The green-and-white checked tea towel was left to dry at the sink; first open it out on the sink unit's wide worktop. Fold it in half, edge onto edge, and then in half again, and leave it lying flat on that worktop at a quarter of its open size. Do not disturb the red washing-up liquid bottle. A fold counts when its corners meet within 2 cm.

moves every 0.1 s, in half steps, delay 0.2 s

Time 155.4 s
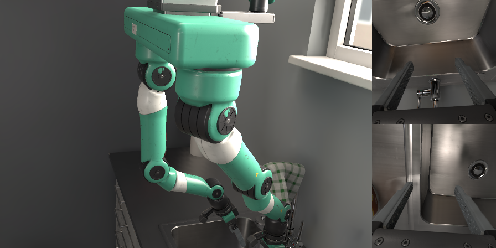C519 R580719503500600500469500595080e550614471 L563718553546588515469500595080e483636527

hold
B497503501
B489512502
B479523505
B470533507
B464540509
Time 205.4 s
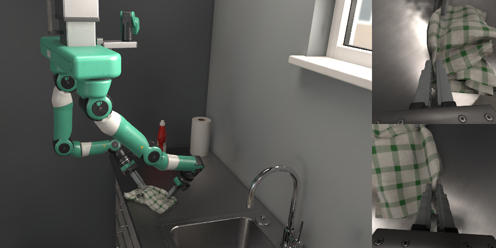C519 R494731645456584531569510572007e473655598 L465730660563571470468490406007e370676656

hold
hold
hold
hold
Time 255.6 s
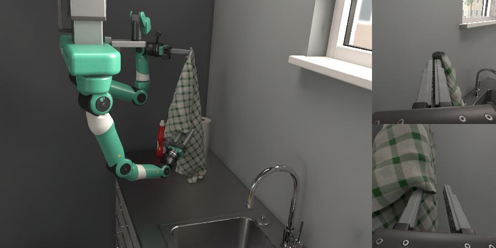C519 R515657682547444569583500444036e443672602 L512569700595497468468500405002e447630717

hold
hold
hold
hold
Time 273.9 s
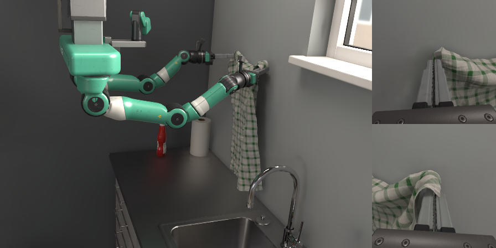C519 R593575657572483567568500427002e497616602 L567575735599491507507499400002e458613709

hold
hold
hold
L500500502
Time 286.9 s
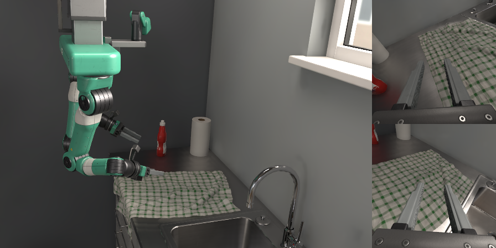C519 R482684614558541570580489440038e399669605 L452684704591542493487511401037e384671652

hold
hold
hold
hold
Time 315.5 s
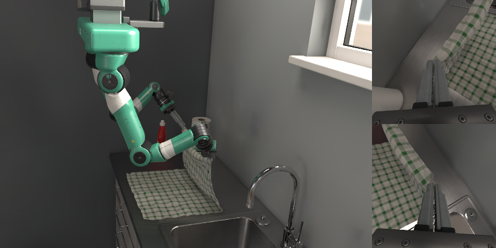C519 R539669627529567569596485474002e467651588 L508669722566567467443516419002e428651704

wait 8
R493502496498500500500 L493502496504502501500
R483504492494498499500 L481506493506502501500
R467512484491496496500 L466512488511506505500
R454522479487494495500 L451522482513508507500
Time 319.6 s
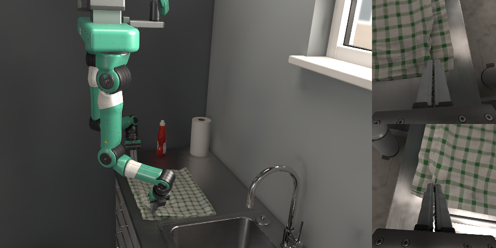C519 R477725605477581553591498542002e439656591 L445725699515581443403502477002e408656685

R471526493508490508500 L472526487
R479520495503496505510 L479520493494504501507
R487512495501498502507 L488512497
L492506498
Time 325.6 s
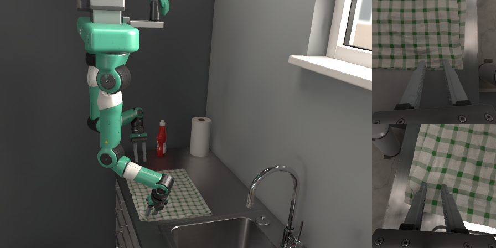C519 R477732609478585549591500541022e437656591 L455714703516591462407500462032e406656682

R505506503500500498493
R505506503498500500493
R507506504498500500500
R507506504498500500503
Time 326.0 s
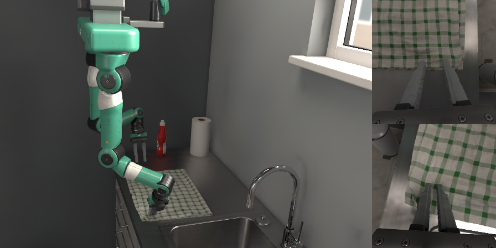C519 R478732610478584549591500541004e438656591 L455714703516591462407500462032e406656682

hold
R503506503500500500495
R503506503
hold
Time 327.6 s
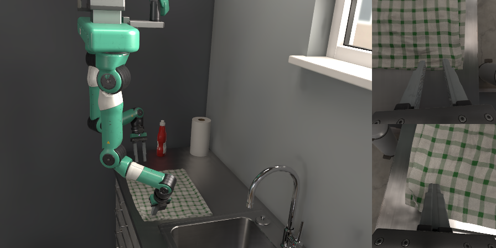C519 R479732610478585549591500541000e439656591 L455714703516591462407500462032e406656682

R500488500
hold
hold
hold
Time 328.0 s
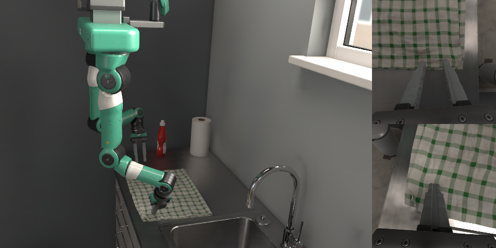C519 R479730610478585549591500541000e438656591 L455714703516591462407500462032e406656682

R498510500500500500510
R498518500
R498518500
R499510498
R500502500500500500490
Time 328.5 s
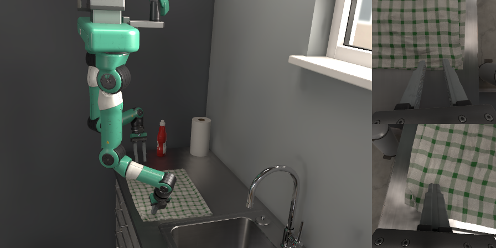C519 R479732610478585549591500541006e439656591 L455714703516591462407500462032e406656682

hold
R502500500
R502498500
hold
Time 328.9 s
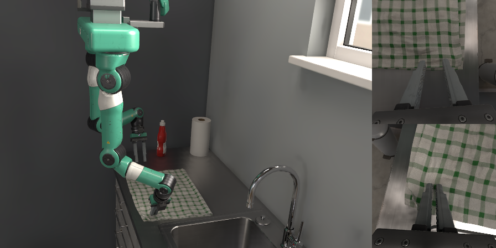C519 R479732610478584549591500541000e439656591 L455714703516591462407500462032e406656682

hold
R500496500
R500494500
R500488500
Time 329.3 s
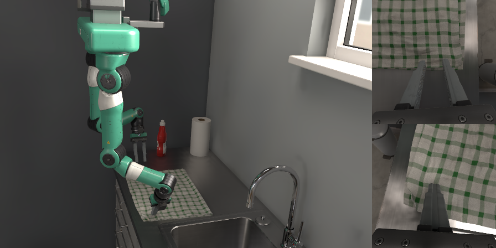C519 R479732610478585549591500541000e439656591 L455714703516591462407500462032e406656682

R500486500
R500488500
hold
hold
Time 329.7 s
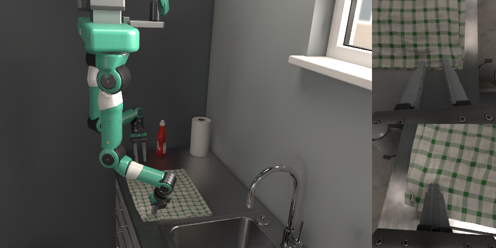C519 R479730610478585549591500541000e438656591 L455714703516591462407500462032e406656682

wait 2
R501494502
R503486505
R504476507
R506468510
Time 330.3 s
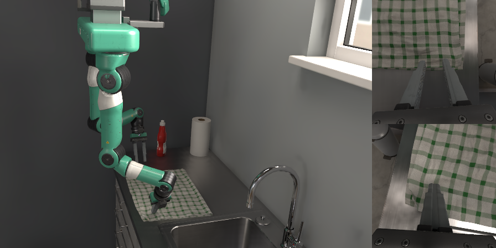C519 R479729610478585549591500541000e438656591 L455714703516591462407500462032e406656682

R506470510
R506476510
R503486507500500500500
R501492502
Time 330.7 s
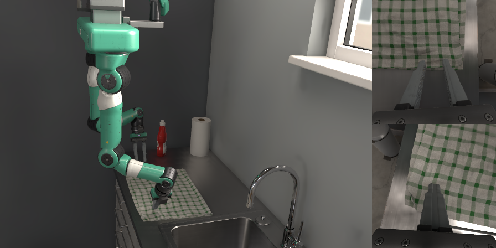C519 R480724612478585548591500541000e437656591 L455714703516591462407500462032e406656682

hold
hold
hold
R497502497502502500500 L495508495496502499496
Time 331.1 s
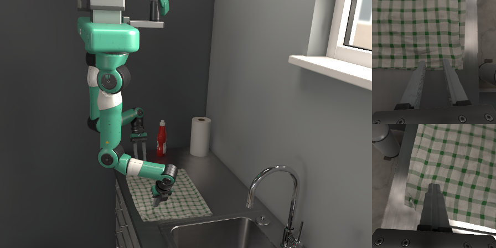C519 R480723612478585548591500541000e437656591 L455714703516591462407500462032e406656682

R493506494506504501500 L489516487493502496487
R488512489509508504500 L479530476487504495500
R485514484511510505500 L472540469481506493485
R482516479513510505500 L469546466479508493500
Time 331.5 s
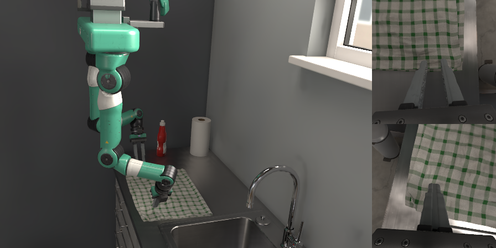C519 R479724611478583552592500538000e437656591 L453717700517589457407500464012e405656682

R482516479513510505500 L467548465477508493497
R484518482513510505500 L470548468479508493500
R485522484509508504500 L473546473483506494500
R491524488506506501500 L481540483
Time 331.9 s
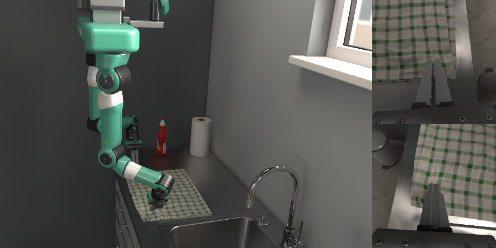C519 R477726608479578559594500534000e438656591 L448725695518582447405500467004e406656681

R493526488 L485534492
R491520486 L485524503
R486512480500500500500 L482514508500500500500
R483506475 L477506511
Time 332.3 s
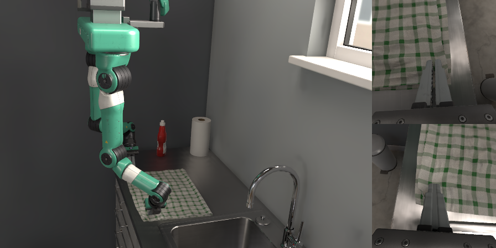C519 R475730606480576562595500531000e440656591 L445731693519580443405500469004e406656682

R484502472 L475502511
R484502472 L475500511
R486502474 L477502511
R488504481 L484504508
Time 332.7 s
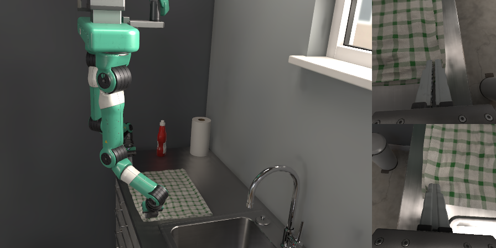C519 R472731601480576562595500531000e440656591 L441731695519580443405500469004e407656682

R493504488 L490504506
R496504493 L495504503
hold
R500502498
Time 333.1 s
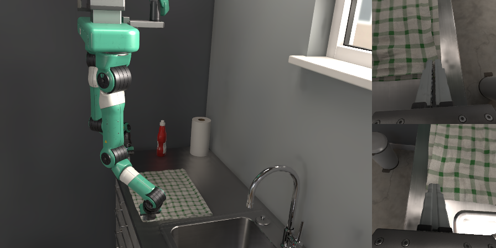C519 R471732599480576562595500531000e440656591 L439732696519580442405500469004e407656683

hold
R500500500 L500500500
R500496500 L500496500
R500482500 L500482500
R504466501498502500500 L504468501502500500500
R516454504490504498500 L515454508508498502500
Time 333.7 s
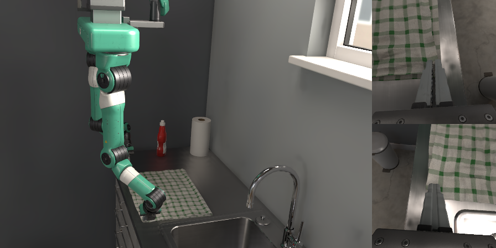C519 R471731599480576561595500531000e440656591 L439731696519580443405500469004e407656683

R531448509482508496500 L528448513513494505500
R547446511473510494500 L543444518519490507500
R556446513469514493500 L552444523523488507500
R553452512471512491500 L550452522523488507500
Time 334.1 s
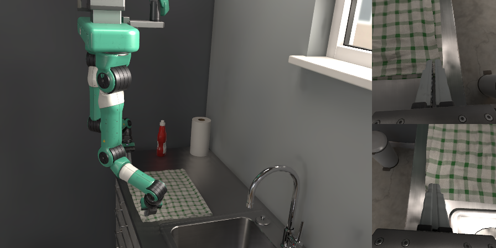C519 R474724600483581557596500529000e435656593 L442724698518583447406500467004e405656680

R544462513477512493500 L541462518519490507500
R527476508485508494500 L526476512
R513488505 L513488505
hold
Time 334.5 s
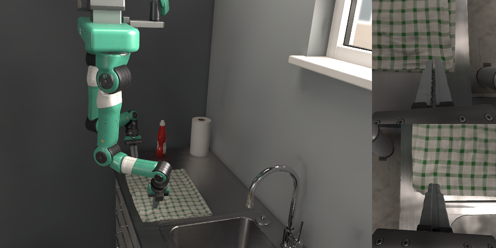C519 R482716602490589543598500522000e433656593 L450716701517590459408500462004e404656679

hold
hold
R507504506500504500500 L509502504500496500500
R513508513498510500538 L519506508502494500535
R525512526497520497500 L537510517502488500500
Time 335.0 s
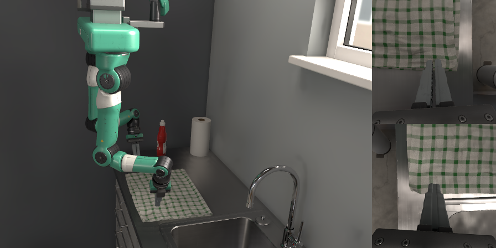C519 R483716602491590542598500521000e432656593 L451716702517590460408500461004e404656680

R535518541497530495540 L554514523503482503537
R546522558497542493500 L576516528503474503500
R555524573500552492500 L593518532504468501500
R558524586506560491500 L608518530504462501500
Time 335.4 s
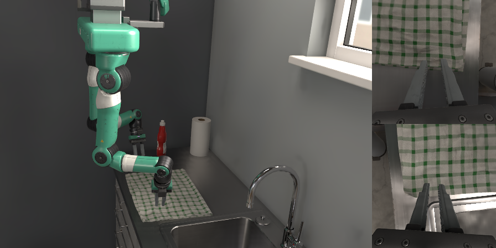C519 R488718608499591541600499506038e431656592 L459718705520591463412500452041e407656684

R556520593512564491500 L617516526502460499500
R546512599518562492500 L621512518500460498500
R538504599524560493500 L618508514499460498500
R528498591526552494500 L605504506499466498500
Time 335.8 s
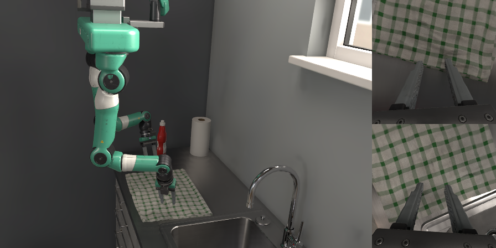C519 R497722620515590541597495476040e428655589 L475720709525591469422500437041e415656691

R519494576526544496500 L590502503499470496500
R511494558521532497500 L566500499499478496500
R505496540517522498500 L546500498499484498500
R503496523 L527500498
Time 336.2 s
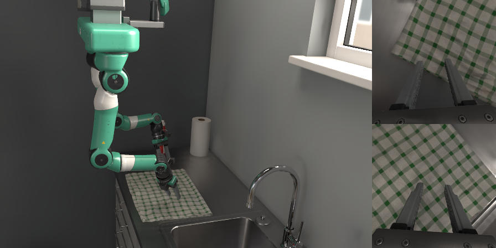C519 R501722635530584546586498449040e428655586 L491721710532591473436500423041e423654695

hold
R501498504
hold
hold
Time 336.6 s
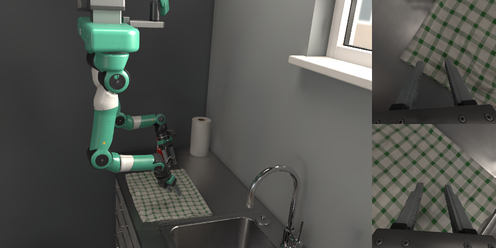C519 R502721639534581548582500443040e427655585 L496721710534591475440500420041e425654695

hold
B500500498
B501502493
B502504486
B502506478
B503507470
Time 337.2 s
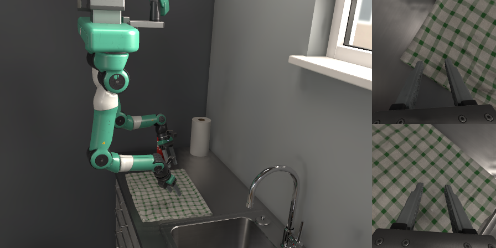C519 R502721638535581548581500442040e426655586 L497721709534591474439500421041e426654696

B504509463
B505511457
B506513450
B506514444
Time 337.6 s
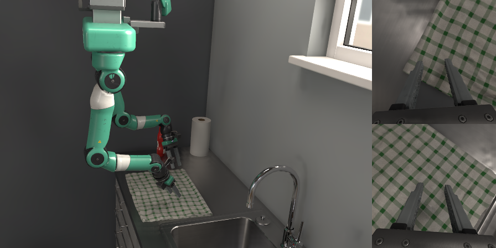C519 R502721634540581544574500433040e421655590 L505721705530591471430500428041e433654700

B507515439
B508516434
B509518429
B509519425
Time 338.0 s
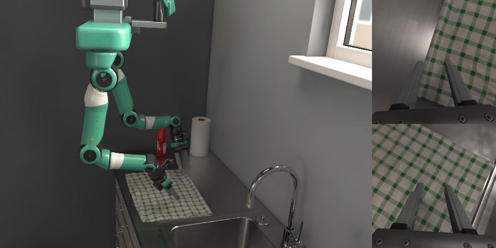C519 R501721627547581536561500421040e414655598 L517721696524591466418500442041e445654704

B509519422
B509519419
B510520417
B510521417
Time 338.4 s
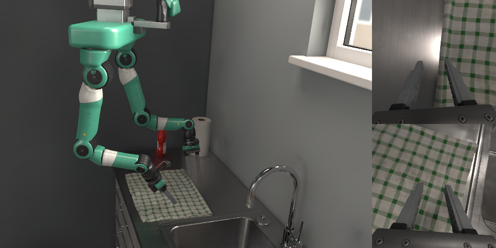C519 R498721620553581526543500410040e406655611 L528721684517591461408500460041e461654707

B510521416
B510520416
B510520417
B510520419
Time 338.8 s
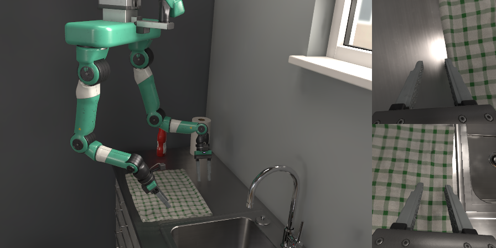C519 R492721611558581510516500401040e402655626 L539721664505591458401500487041e479654705

B510520421
B509519424
B508517428
B508516433
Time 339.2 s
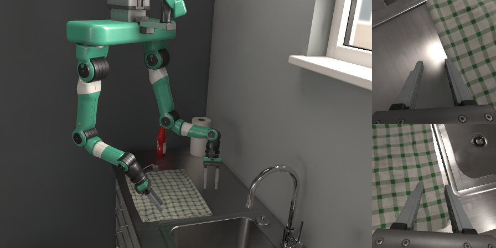C519 R486721605559581497495500400040e401655641 L544721647496591458400500509041e495654699

L500500500 B508516437
B507515442
B506513448
B505511455
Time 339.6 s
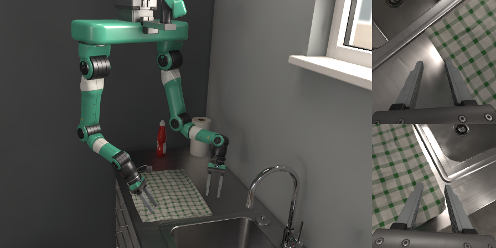C519 R479721601557581484473500404040e403655653 L545721629487591460405500530041e507654692

B504509462
B503508468
B502506475
B502504483
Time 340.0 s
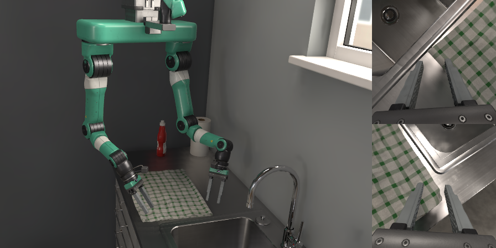C519 R475721599555581478463500407040e406655660 L543721621483591461409500540041e513654686

B501502491
hold
hold
hold
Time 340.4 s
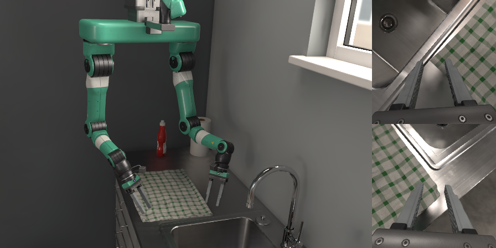C519 R473721599554581475459500409040e406655662 L542721617481591462410500545041e515654685

R500500500
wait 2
R500506498 L498506500500498500500
R499512498502502500500 L494512499501496502500
R499524496505502503500 L488524499501492502500
R497532493507504504500 L486534499503490505500
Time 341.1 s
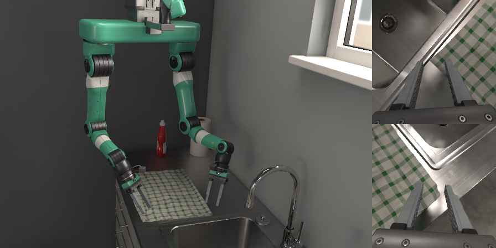C519 R473722599554581476459500409040e407655661 L542722617481591462410500544041e515654685

R499536494507504504500 L486538499501488504500
R499536496 L488538499501490504500
R499532498 L492534500
R498530500 L496530501
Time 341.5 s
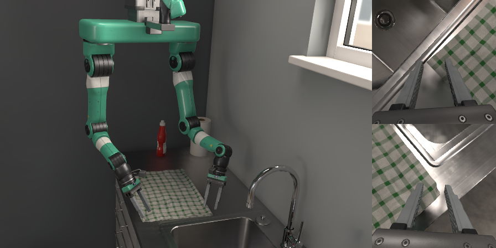C519 R473727598552582478457503410040e409656659 L540727617481591462408497539041e514654684

R500522498 L498522500
R500516500 L500514500
L500508500
hold
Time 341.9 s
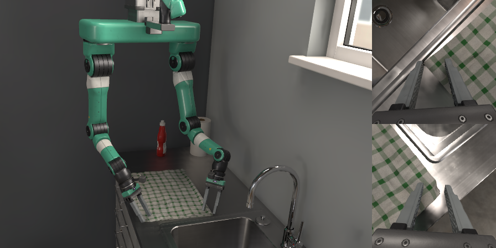C519 R473731597552583478457503410040e410656657 L539732617481590462407496537041e515653683

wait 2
R500502500
R500504500
R500506500
R500508500 L500504500
hold
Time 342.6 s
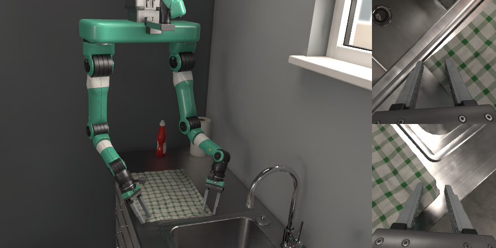C519 R473732597552583478457503410040e410656657 L539732617481590461407497537041e515653683

R500506500
hold
hold
R501506504501500502493 L498504501502500500493
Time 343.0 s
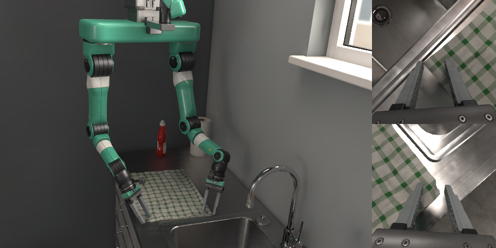C519 R473732597552582478457504410040e410656657 L539732617482590461407497537040e515653684

R503508507502500500484 L495506503501500502484
R504508509 L491506504
R502510509502500500490 L491504504503500505490
R504510511504500499500 L488504505503500505490
R502510511506500499492 L488504505503500507490
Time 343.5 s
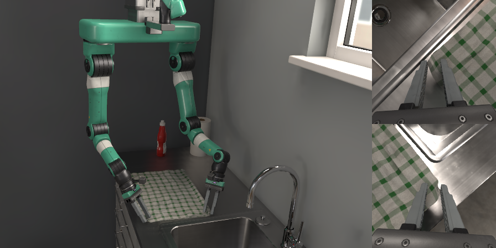C519 R474732598553582479457505410016e410656657 L538732617480590462407496537021e515653684

R503510513511500498500 L490504506504500509494
R502510511511500496500 L490504506505500512500
R502510511511500498497 L493504504504500509497
L495504505503500505500
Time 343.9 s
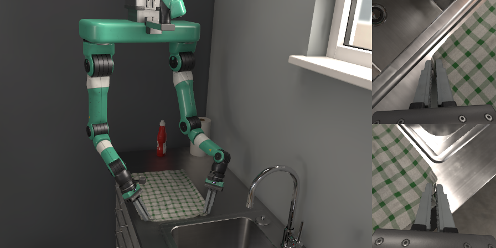C519 R474732599554582482456509410007e410656657 L537732617476590463408490537007e516653683

R498510508504500501505 L495506505501500502505
hold
R498510508501500502495 L495506505502500500495
hold
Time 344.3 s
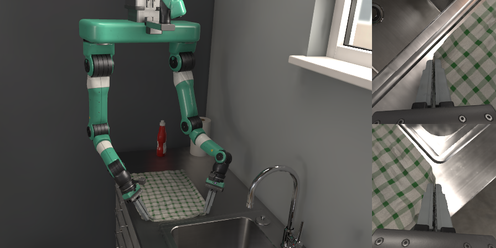C519 R475732600555582484456512411005e411656656 L537732617474590464408488537005e517653682

R498510508501498502500
hold
hold
hold
